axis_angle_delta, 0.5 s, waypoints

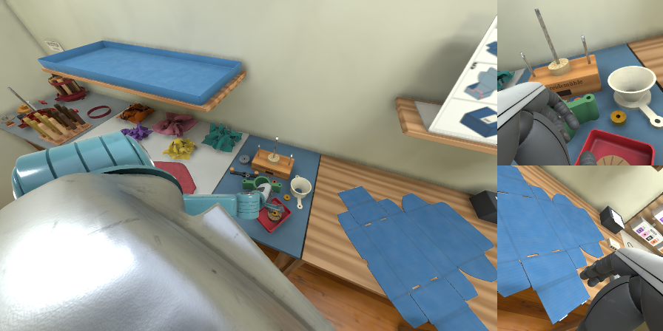R 385 -398 155, 0 0 -100, 100 0 0, 96, tips 15 -12 123, 21 106 124, 4 106 125. L 372 224 87, 29 -30 -91, -72 -69 0, 20, tips 17 -22 107, 17 -71 108, 6 -43 74. Base. Head 47 50. Camera 82 56 699, 44 47 -77, 73 -68 0

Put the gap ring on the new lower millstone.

left position: -1.3 -1.9 -3.4; rotation: -0.68 -0.73 0.00 0.5; gripper: 2.0; thumb: 0.0 0.1 0.0; index: 0.0 0.0 0.0; middle: 0.0 0.0 0.0
base: 0.0 0.0 0.0
head: -0.1 0.0
